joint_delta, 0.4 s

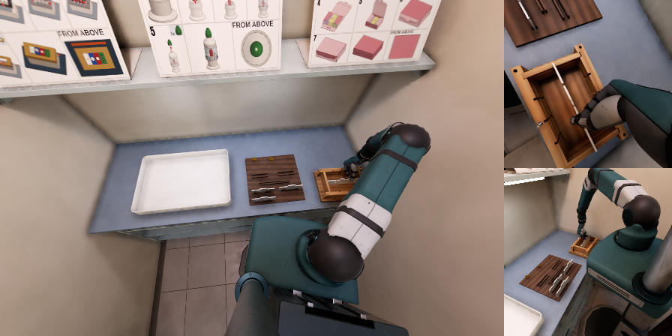R joints 29 70 72 43 -65, 512 -273 102, -55 -32 -77, 60 50 -63, 0, tips 29 32 126, 19 49 120, 5 36 71. Torso joints 870. Base. Camera 4 185 964, 47 9 -88, 18 -98 0

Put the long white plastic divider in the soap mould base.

R499530477494500500t500513496i501494497m500500500 B500500500
